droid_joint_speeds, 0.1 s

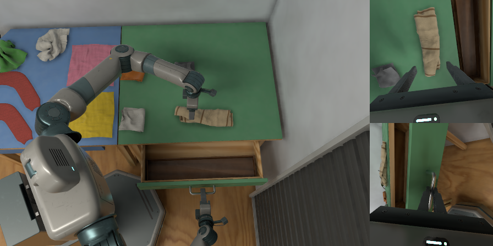R joints -2 37 -24 102 74 -46 33, 488 -167 727, 35 71 -61, -26 -55 -79, 12. L joints 63 34 -64 100 69 -102 27, 612 188 943, 0 -1 -100, -52 -85 0, 100. Torso joints 785. Base. Camera 298 -313 2357, 16 30 -94, 88 -47 1

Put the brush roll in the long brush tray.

[-0.12, 0.12, 0.08, 0.02, 0.18, 0.04, -0.15, 0.95, 0.00, 0.00, 0.00, 0.00, 0.00, 0.00, 0.00, 0.22, 0.000, 0.000, 0.000, 0.00]
